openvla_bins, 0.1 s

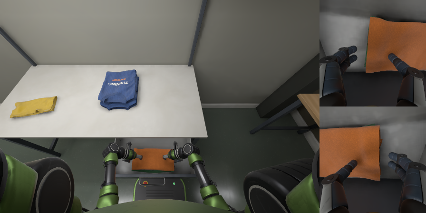R 84 367 917, -10 54 84, 99 5 9, 72, tips 0 -45 146, 12 44 147, -12 44 147. L -179 367 916, 11 54 84, 99 -6 -9, 72, tips 0 45 146, 12 -44 147, -12 -44 147. Base. Head 0 57. Camera 1668, 0 -54 -84

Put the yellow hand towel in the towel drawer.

129 128 128 128 128 128 146 128 128 128 128 128 128 128 128 128 127 128 128 128 128 128 146 128 128 128 128 128 128 128 128 128 128 128 128 128 128
